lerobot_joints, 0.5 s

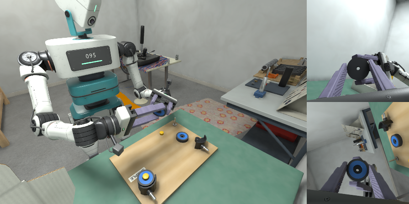R joints 48 6 -28 68 -80 69 51, 559 107 1021, 0 99 -11, -46 -10 -88, 58. L joints 2 11 2 111 -80 39 -49, 547 127 1028, 70 -65 28, -70 -58 41, 58. Torso joints 337. Camera 937 -164 1340, -72 48 -51, 57 82 -3
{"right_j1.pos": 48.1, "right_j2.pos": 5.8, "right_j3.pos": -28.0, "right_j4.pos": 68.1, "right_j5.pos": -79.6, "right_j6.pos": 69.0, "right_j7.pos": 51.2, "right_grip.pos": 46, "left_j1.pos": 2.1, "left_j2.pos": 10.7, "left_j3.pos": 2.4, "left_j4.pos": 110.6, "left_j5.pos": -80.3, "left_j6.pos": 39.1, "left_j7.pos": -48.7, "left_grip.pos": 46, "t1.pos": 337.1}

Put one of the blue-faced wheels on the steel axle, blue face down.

{"right_j1.pos": 48.2, "right_j2.pos": 5.8, "right_j3.pos": -27.9, "right_j4.pos": 67.9, "right_j5.pos": -79.5, "right_j6.pos": 69.1, "right_j7.pos": 51.1, "right_grip.pos": 64, "left_j1.pos": 2.0, "left_j2.pos": 10.7, "left_j3.pos": 2.4, "left_j4.pos": 110.6, "left_j5.pos": -80.3, "left_j6.pos": 39.1, "left_j7.pos": -48.6, "left_grip.pos": 35, "t1.pos": 337.2}
